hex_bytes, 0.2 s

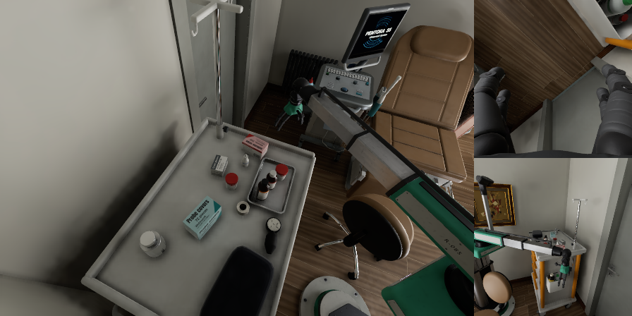R 326 846 881, 0 100 0, -93 0 -37, 126, tips 18 -74 147, 18 74 147, -18 74 147, -18 -74 147. Camera 1819, 3 80 60, 100 -4 0

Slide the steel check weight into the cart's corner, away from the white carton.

800800800800800800000800800800800800800800800800800800800
